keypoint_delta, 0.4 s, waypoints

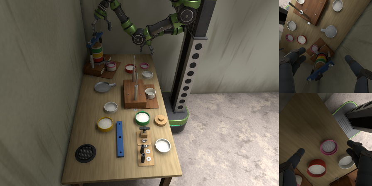R 130 998 1700, 2 100 -8, 87 -6 -50, 110, tips 0 -64 146, 12 63 147, -12 63 147. L -244 622 1350, 0 100 0, -86 0 -50, 102, tips 0 60 145, 12 -59 147, -12 -59 147. Base. Camera 1135, 4 68 73, 100 -6 0

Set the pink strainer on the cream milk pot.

R485549451480494416523501551t500499500i500501500m500501500 L500500500496500497504500502t500500500i500500500m500500500 B500500500
